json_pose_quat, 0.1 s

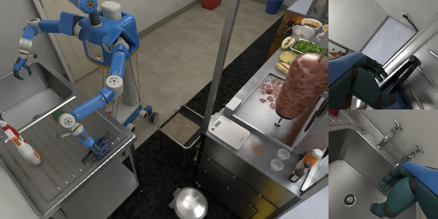R 524 -300 1011, 0 0 -100, 99 -17 0, 42, tips 15 18 124, 21 75 125, 4 75 126. L 664 463 942, -14 1 -99, -4 -100 0, 42, tips 15 -18 125, 21 -75 125, 4 -75 125. Base. Camera 961 1145 2026, -53 -35 -77, -55 84 -1
{"right": {"position": [0.524, -0.300, 1.011], "rotation": [0.002, 0.764, 0.645, -0.001], "gripper": 0.042, "thumb": [0.015, 0.018, 0.124], "index": [0.021, 0.075, 0.125], "middle": [0.004, 0.075, 0.126]}, "left": {"position": [0.664, 0.463, 0.942], "rotation": [0.003, -0.997, 0.019, 0.072], "gripper": 0.042, "thumb": [0.015, -0.018, 0.125], "index": [0.021, -0.075, 0.125], "middle": [0.004, -0.075, 0.125]}, "base": [0.000, 0.000, 0.000]}

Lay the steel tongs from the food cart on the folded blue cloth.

{"right": {"position": [0.523, -0.300, 1.011], "thumb": [0.016, 0.018, 0.124]}, "left": {"position": [0.662, 0.458, 0.973], "rotation": [0.000, -0.997, 0.024, 0.067], "gripper": 0.041, "index": [0.021, -0.075, 0.126], "middle": [0.004, -0.075, 0.126]}}
